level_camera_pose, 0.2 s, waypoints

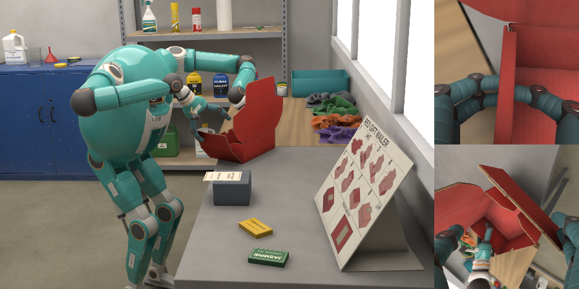R -35 513 1828, 56 77 30, -82 58 3, 114, tips 0 -64 145, 12 62 146, -12 72 147. L 178 644 2027, 51 80 -32, -59 5 -80, 4, tips 0 12 129, 12 -10 129, -12 -9 131. Base. Camera 1463, -1 30 95, 100 4 0
R491628707556577530418558503114t500500500i500500500m500500500 L544661757551580468441505420004t500500500i500500500m500500500 B500500500

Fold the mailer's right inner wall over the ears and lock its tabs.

R493626708559575529420560509114t500499500m500497499 L545665757554577467442506419000t500483488i500510493m500519488
